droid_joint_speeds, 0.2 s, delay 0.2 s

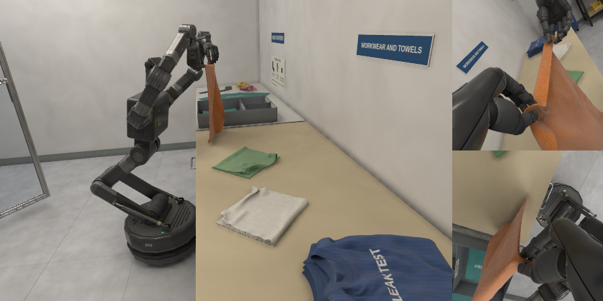R joints 149 26 -79 73 138 -104 166, 404 -23 1274, 10 88 -46, -5 -46 -89, 0, tips 13 36 126, 21 50 126, 3 49 127, -13 47 122, -28 49 110. L joints 140 52 -68 85 129 -85 -6, 411 184 1272, 16 -31 -94, -43 83 -35, 1, tips 17 -38 124, 22 -55 127, 4 -54 127, -13 -47 122, -27 -49 109. Torso joints 165. Base. Camera 802 -1726 1458, -16 91 -37, 99 15 -6

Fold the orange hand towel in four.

[0.01, -0.03, 0.01, -0.07, 0.00, -0.04, -0.01, 1.00, 0.000, 0.000, 0.000, 0.000, 0.000, 0.000, 0.000, 0.000, 0.000, 0.000, 0.000, 0.000, 0.000, 0.000, 0.000, 0.01, -0.04, 0.01, -0.06, -0.01, -0.03, 0.00, 1.00, 0.000, 0.000, 0.000, 0.000, 0.000, 0.000, 0.000, 0.000, 0.000, 0.000, 0.000, 0.000, 0.000, 0.000, 0.000, 0.000, 0.000, 0.000, 0.00]
